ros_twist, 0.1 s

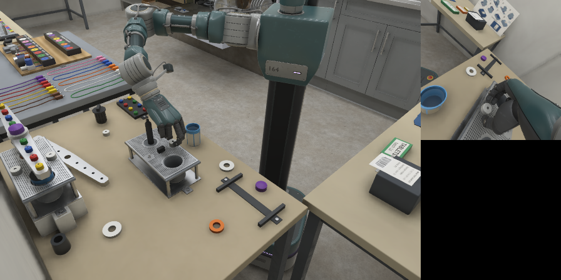R 426 -236 901, -1 0 -100, 30 95 -1, 30, tips 15 24 124, 24 69 125, 6 69 125, -10 40 66, -21 39 59. Base. Camera 1062 175 1458, -73 -33 -60, -40 91 -1

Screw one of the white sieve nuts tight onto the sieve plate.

twist: {linear: {x: 0.004, y: 0.008, z: -0.006}, angular: {x: 0.02, y: -0.07, z: 2.05}}
gripper: {position: 0.031}
thumb: {thumb_x: 0.000, thumb_y: 0.000, thumb_z: 0.000}
index: {index_x: 0.000, index_y: 0.000, index_z: 0.000}
middle: {middle_x: 0.000, middle_y: 0.000, middle_z: 0.000}
ring: {ring_x: 0.000, ring_y: 0.000, ring_z: 0.000}
little: {little_x: 0.000, little_y: 0.000, little_z: 0.000}
cmd_vel: {linear: {x: 0.000, y: 0.000}, angular: {z: 0.00}}
